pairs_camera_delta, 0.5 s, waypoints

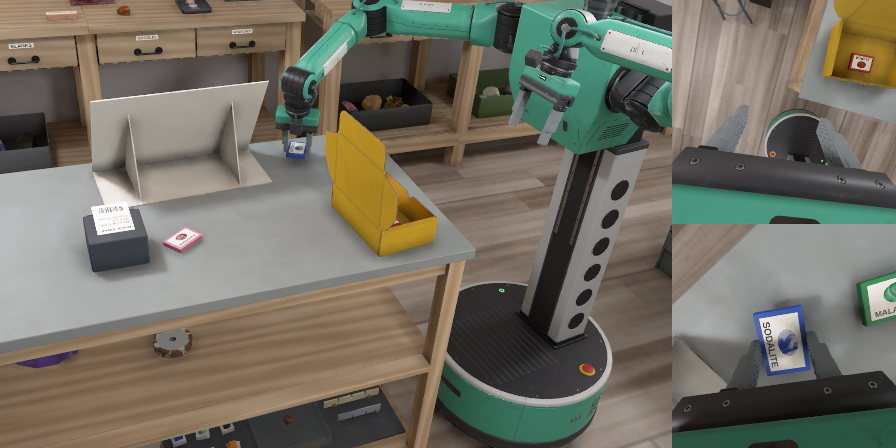R -106 -208 1967, -5 72 70, 99 10 -3, 51. L 388 -191 1450, -30 86 42, -46 -52 72, 80. Base. Camera 1823, 7 -83 -56

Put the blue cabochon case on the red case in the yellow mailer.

R: position x=+153 y=-1 z=-101 rotation rx=+1.0 ry=-10.9 rz=-7.1 grip=-9 | L: position x=+1 y=+0 z=+0 | base forward=+0 left=+0 turn_left=+0.0
